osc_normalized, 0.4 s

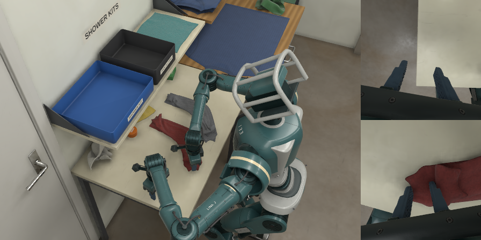R 312 66 795, 0 -3 -100, 59 -80 2, 32. L 366 310 897, -1 0 -100, -18 -98 1, 52. Base. Camera -55 982 2255, 28 -59 -76, -91 -41 -1

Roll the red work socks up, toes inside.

[0.000, 0.000, -0.011, 0.000, 0.000, 0.000, 0.49, 0.000, 0.000, 0.000, 0.000, 0.000, 0.000, 0.06, 0.000, 0.000, 0.000]
